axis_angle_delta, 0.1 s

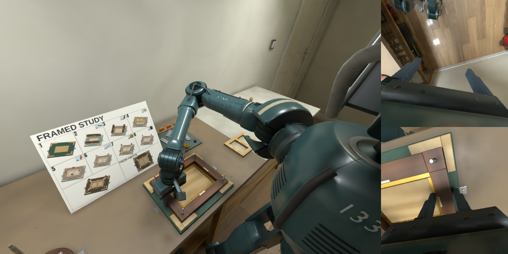R 360 -242 837, 1 0 -100, 86 50 1, 44. L 349 290 1057, 0 0 -100, 0 100 0, 110. Base. Camera 398 130 1432, -20 -79 -57, -98 20 6

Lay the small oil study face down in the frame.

right position: 0.0 0.0 1.7
base: 0.0 0.0 0.0
